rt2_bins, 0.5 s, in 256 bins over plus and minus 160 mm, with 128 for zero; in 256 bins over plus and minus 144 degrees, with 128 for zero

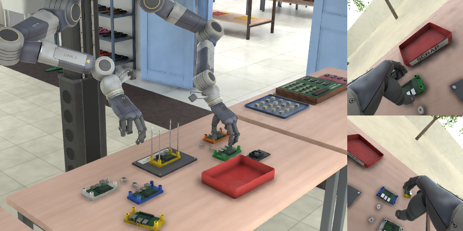R 455 -229 1002, 0 0 -100, 100 1 0, 63, tips 15 8 125, 24 85 125, 6 86 125, -10 40 66, -21 39 60. L 500 195 872, 0 0 -100, -100 -2 0, 63, tips 15 -7 125, 24 -86 125, 6 -86 125, -10 -41 62, -21 -39 56. Base. Camera 1619 -1250 1686, -64 67 -37, 72 69 1

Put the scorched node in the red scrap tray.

0 128 128 128 128 128 128 87 128 128 128 128 128 128 128 128 128 128 128 128 128 128 128 100 76 195 128 128 128 87 128 128 128 128 128 128 128 128 128 128 128 130 128 128 130 128 128 128
